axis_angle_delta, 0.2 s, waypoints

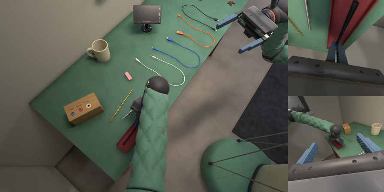R 638 -53 326, 45 87 -19, 89 -46 -3, 110. L 750 324 46, 0 59 -80, -100 -1 0, 6. Camera 633 446 737, 24 -33 -91, -80 -60 1

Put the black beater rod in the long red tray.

right position: 0.0 0.0 0.0; rotation: 0.55 -0.82 0.16 0.1
left position: -0.1 0.0 -1.6; rotation: -0.36 -0.12 -0.93 0.2; gripper: 0.0
